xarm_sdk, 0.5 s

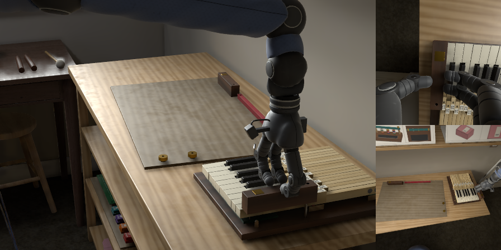R 738 -841 100, 0 0 -100, 1 100 0, 22, tips 0 -24 159, 15 21 160, -15 21 160. Base. Camera 173 -1884 714, 30 88 -37, 94 -33 -1
arm.set_servo_cartesian([738.5, -840.7, 100.4, -179.9, 0.0, 179.5])
arm.set_gripper_position(123)
arm.move_thumb(0.0, -23.7, 158.8)
arm.move_index(15.2, 20.9, 160.2)
arm.move_middle(-15.2, 20.8, 160.4)
base.move(0.0, 0.0, 0.0)

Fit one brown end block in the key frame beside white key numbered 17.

arm.set_servo_cartesian([737.6, -841.1, 63.8, -179.8, 0.1, 179.5])
arm.set_gripper_position(42)
arm.move_thumb(0.0, -11.7, 151.8)
arm.move_index(15.2, 11.5, 155.6)
arm.move_middle(-15.2, 10.3, 154.9)
